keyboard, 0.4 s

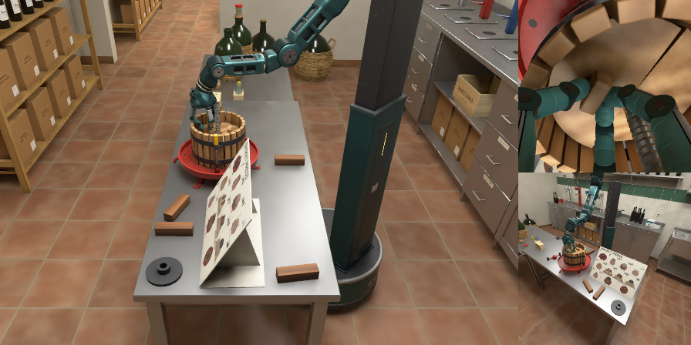R -180 789 1460, 13 99 -1, 99 -13 -1, 10, tips 0 -25 152, 6 4 151, -6 4 151. Base. Camera 982, 1 57 82, 100 -2 0

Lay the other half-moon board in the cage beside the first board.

> a2 j1 z21 thumb 0 -3 2 index 15 8 2 middle -14 8 3
